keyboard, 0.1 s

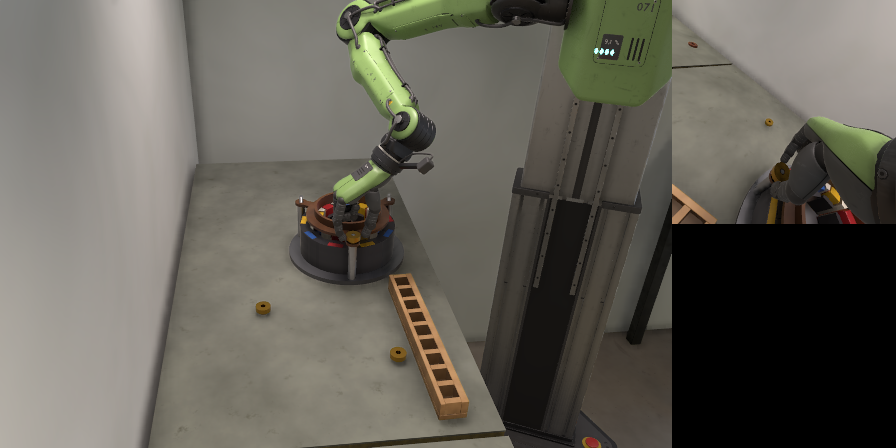R 46 611 1016, -1 100 -2, -97 -2 -25, 17, tips 14 25 124, 16 70 126, 7 45 70, -10 42 62. Base. Camera 725, 1 50 86, 100 -2 0

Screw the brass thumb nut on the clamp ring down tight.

> x8 thumb -4 3 0 index 3 -3 0
